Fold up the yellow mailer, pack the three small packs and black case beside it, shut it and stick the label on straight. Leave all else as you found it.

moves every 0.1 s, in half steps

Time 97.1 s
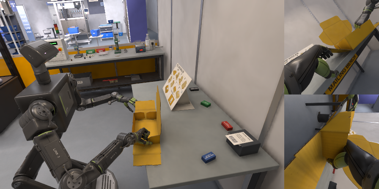C528 R496678436578563508490499599000t515535624i517546624m507545563r490543556l478542551e419642347 L466679528560569460444572541060t515490625i521416625m504416625r487415622l472413609e357665538

L522442464499520520500
L514434457500520523500
L514436457500520523500
L515440456501520524500
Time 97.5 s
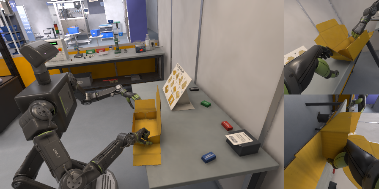C528 R496678436578563508490499599000t516535624i517546624m507545563r490543556l478542551e419642346 L470668520542577452440563549060t515490625i521416625m504416625r487415622l472413609e367658549

L517446454503522525500
L518460453505522525500
L519472454510522526500
L521482455513522526500
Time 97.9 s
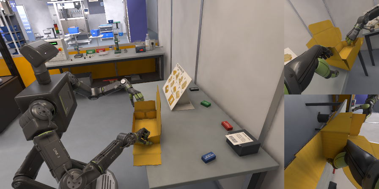C528 R495678436578563508490499599000t516535624i517546624m507545563r490543556l478542551e419641346 L474658510516585451438547562060t515490625i521416625m504416625r487415622l472413609e383650553

L523486459514522524500
L523492462518522522500
L524496468520522519500i500498500
L525502469520526511500i500496500
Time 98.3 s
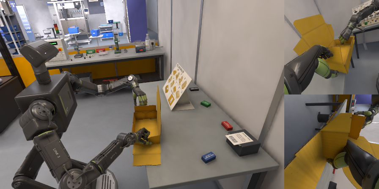C528 R495678436578563508490499599000t516535624i517546624m507545563r490543556l478542551e419641346 L478657503493592461443528577058t515490625i521419625m504416625r487415622l472413609e400642550

R500510497498502499500 L525506469520530504500
R498512499499502502500 L525510469520530498500i500493500
R497512497499500504500 L523512472516530493500
L518514478508526484500i500492500
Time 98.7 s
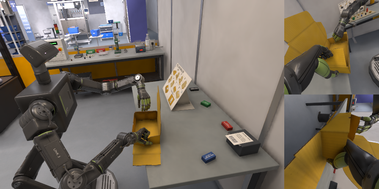C528 R495678436577564507491500600000t515535624i517546624m507545562r490543556l478542551e420642347 L483659498486596476462517591059t515490625i521418625m504416625r487415622l472413609e413636543

L511516486499520476500
L505516491491516470500
R498512499 L502514494488514467500
L504514495488514467500
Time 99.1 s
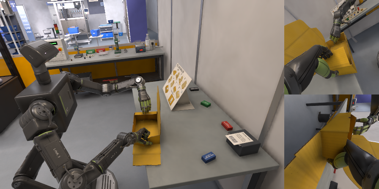C528 R495678436577564507491500600000t515535624i517546624m507545562r490543556l478542551e420642347 L486662495502596473479527594061t515490625i521413625m504416625r487415622l472413609e412639541

L504516495490512468500i500499500
L503520493492512468500
L503524493497512469500i500501500
L506532492504510480500
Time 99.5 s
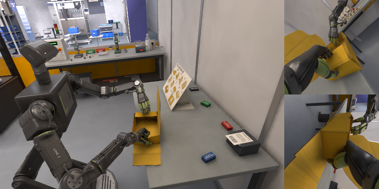C528 R495678436577564507491500600000t515535624i517546624m507545562r490543556l478542551e420642347 L487665494519592466493536593062t515490625i521412625m504416625r487415622l472413609e408644541

Ri506474485 L508540493508506493500i500502500
L510542500494502501500i500503501
L511542506477502502500
L510538510468500502500i500503500
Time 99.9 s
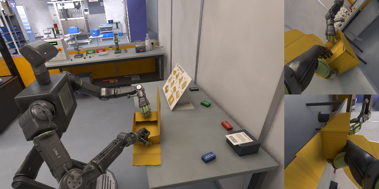C528 R495678436577564507491500600000t515535624i517546624m507545562r490543556l478542551e420642347 L489675493522589460500541591061t515490625i521413626m504415625r487415622l472413609e409646537

L510532510468500502500i500504500
L505520507479500501500
Li500504500m500501500
Li499505500
